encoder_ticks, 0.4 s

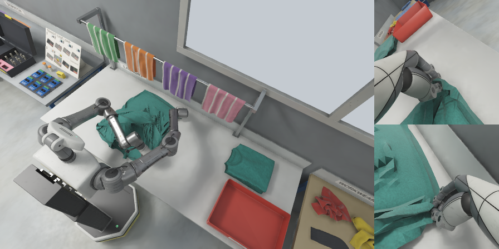R joints 73 35 -79 54 90 -38 -4, 854 -178 14, 0 0 -100, 81 59 0, 0, tips 19 51 128, 25 65 133, 7 65 132, -11 69 132. L joints 73 15 -86 118 49 -54 34, 376 -220 52, 0 -1 -100, 0 100 -1, 0, tips 19 -53 131, 26 -64 137, 6 -57 134, -11 -53 132. Torso joints 680. Base. Camera -33 -627 1461, 50 20 -84, 52 -85 11
2877,2443,1153,2663,3073,1614,2000,0,19,51,128,25,65,133,7,65,132,-11,69,132,2880,2224,1071,3390,2601,1433,2438,0,19,-53,131,26,-64,137,6,-57,134,-11,-53,132,680,0,0,2048

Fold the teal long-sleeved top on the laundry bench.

2875,2438,1155,2654,3076,1613,1994,0,17,47,131,24,61,134,7,64,134,-11,63,132,2880,2224,1071,3388,2603,1434,2437,0,22,-83,112,21,-36,123,6,-47,129,-11,-53,132,680,0,0,2048
